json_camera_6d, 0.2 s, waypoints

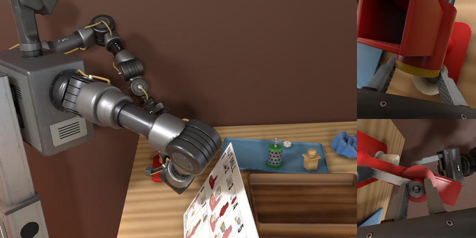R -47 106 1334, -22 -26 94, -53 -78 -34, 27. L -48 60 1442, 52 85 8, -85 49 21, 64. Base. Camera 769, -4 -92 -40
{"right": {"position": [-0.047, 0.106, 1.334], "rotation": [-0.820, 0.572, -0.031, -0.529, -0.778, -0.339], "gripper": 0.027}, "left": {"position": [-0.048, 0.060, 1.442], "rotation": [-0.138, 0.172, -0.975, -0.845, 0.493, 0.206], "gripper": 0.064}, "base": [0.000, 0.000, 0.000]}

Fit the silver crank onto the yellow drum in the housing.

{"right": {"position": [-0.046, 0.104, 1.340], "rotation": [-0.820, 0.571, -0.028, -0.529, -0.777, -0.341], "gripper": 0.000}, "left": {"position": [-0.047, 0.060, 1.442], "rotation": [-0.142, 0.173, -0.975, -0.844, 0.492, 0.211], "gripper": 0.054}, "base": [0.000, 0.000, 0.000]}
